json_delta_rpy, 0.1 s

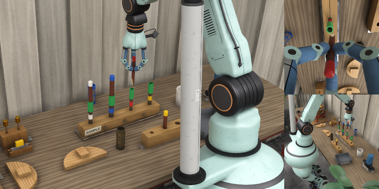R 457 26 238, -1 -1 -100, -85 52 0, 6, tips 0 -12 144, 9 5 144, -9 5 144. Base. Camera -810 903 1046, 69 -51 -51, -56 -83 5

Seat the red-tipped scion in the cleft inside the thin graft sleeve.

{"arm": {"position": {"x": 0.8, "y": -0.1, "z": -0.8}, "grip": 0.00}}
